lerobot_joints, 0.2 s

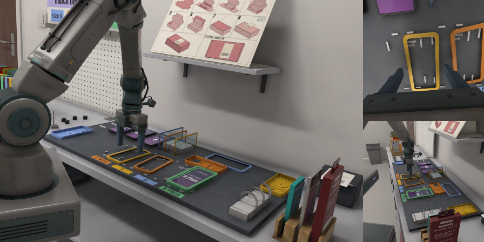R joints -7 33 33 120 -30 35 38, 415 242 817, 0 0 -100, 40 -92 0, 88. Torso joints 453. Base. Camera 16 -801 1223, 48 84 -26, 88 -47 9
{"j1.pos": -7.3, "j2.pos": 32.5, "j3.pos": 32.6, "j4.pos": 120.3, "j5.pos": -30.2, "j6.pos": 35.1, "j7.pos": 37.5, "grip.pos": 80, "t1.pos": 453.4, "forward.pos": 0.0, "left.pos": 0.0, "turn_left.pos": 0.0}

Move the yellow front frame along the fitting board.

{"j1.pos": -9.0, "j2.pos": 34.5, "j3.pos": 30.5, "j4.pos": 120.5, "j5.pos": -32.0, "j6.pos": 32.7, "j7.pos": 39.0, "grip.pos": 80, "t1.pos": 453.4, "forward.pos": 0.0, "left.pos": 0.0, "turn_left.pos": 0.0}
